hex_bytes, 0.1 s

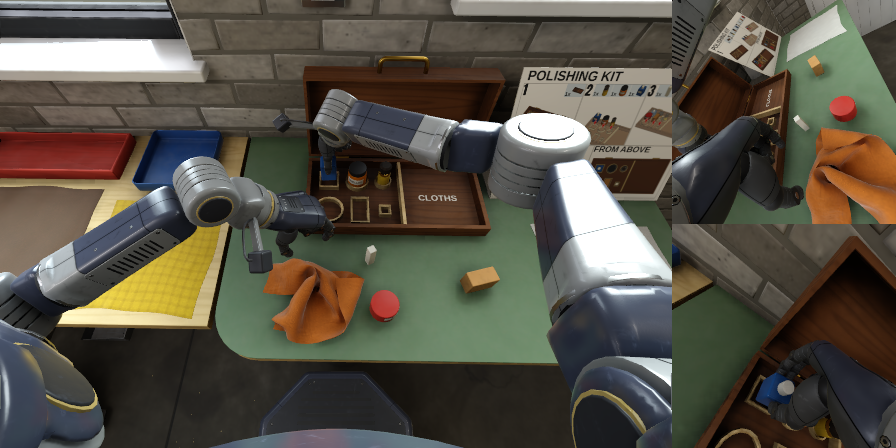R -18 591 532, -4 100 -9, 1 9 100, 33, tips 15 21 124, 23 68 126, 6 69 125, -10 43 56, -22 42 51. L -52 533 279, 0 100 0, -90 0 -44, 39, tips 15 -9 124, 15 -84 125, 6 -44 74, -10 -41 66, -21 -39 59. Base. Head 0 59. Camera 677, 0 86 52, 100 0 0

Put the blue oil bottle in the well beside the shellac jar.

7F580784680080080ECFD800800800800800800800800800800800800800800800800800800800800800963800800800800800800800800800800800800800800800800800800800800
